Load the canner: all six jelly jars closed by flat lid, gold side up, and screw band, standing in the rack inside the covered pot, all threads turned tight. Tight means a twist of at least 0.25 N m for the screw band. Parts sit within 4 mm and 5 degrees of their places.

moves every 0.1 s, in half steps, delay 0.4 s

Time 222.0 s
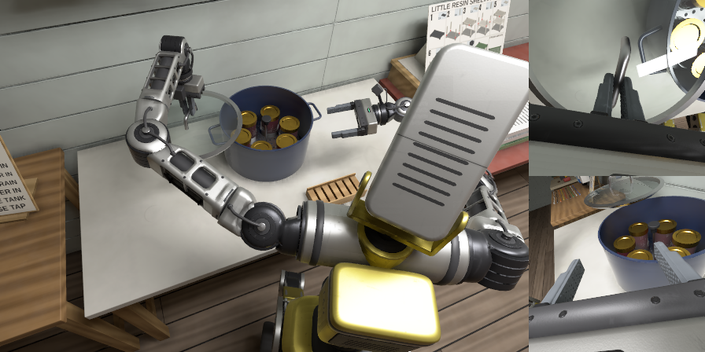C554 R551676426403524499499500600095e640676365 L444674434500600500597500477011e438630362

L583492525502540501500e537486535
L581494525500540500500e539492534
L582494523500538500500e543492536
L582492523500538500500e547490535
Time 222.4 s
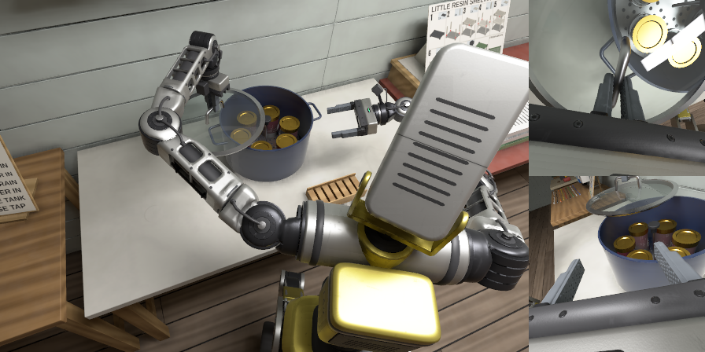C554 R551676426403524499499500600095e640676365 L464674440501600499583499445011e445627371

L582492523501540498500e548492534
L581494525501540498500e553494533
L576496522502536501500e554496532
L564494519502530501500e549496527
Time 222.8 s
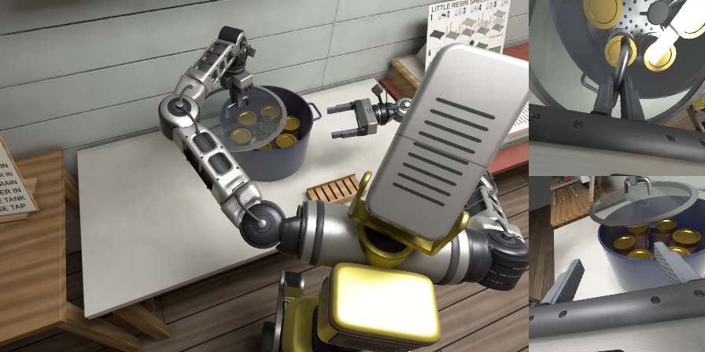C554 R551677426403524499499500600095e640676365 L482674445500600499563499422011e455625379

L543494511500520500500
L522494506500510500500
L506494501
hold
